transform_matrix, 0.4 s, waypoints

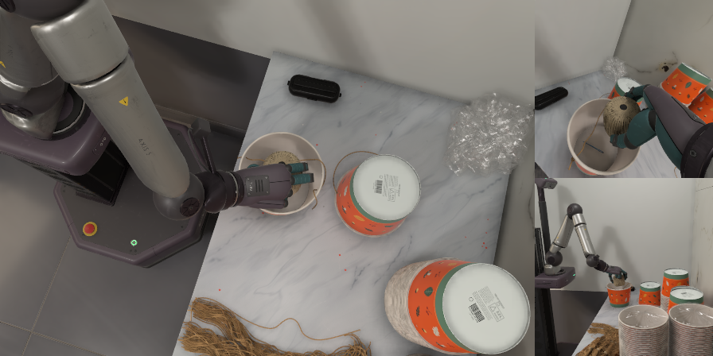R 502 6 180, 16 35 -92, 92 28 26, 67, tips 15 7 124, 24 89 125, 6 89 125, -11 42 56, -22 42 51. Camera 536 -207 1018, -7 23 -97, 96 29 0
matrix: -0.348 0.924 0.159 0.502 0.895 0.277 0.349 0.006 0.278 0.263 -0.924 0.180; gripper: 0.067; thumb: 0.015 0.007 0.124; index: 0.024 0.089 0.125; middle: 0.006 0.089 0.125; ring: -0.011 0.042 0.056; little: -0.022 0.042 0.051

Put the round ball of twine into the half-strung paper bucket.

matrix: -0.287 0.958 -0.008 0.499 0.950 0.286 0.126 0.016 0.123 0.028 -0.992 0.100; gripper: 0.052; thumb: 0.016 0.023 0.123; index: 0.024 0.081 0.125; middle: 0.006 0.083 0.124; ring: -0.010 0.042 0.056
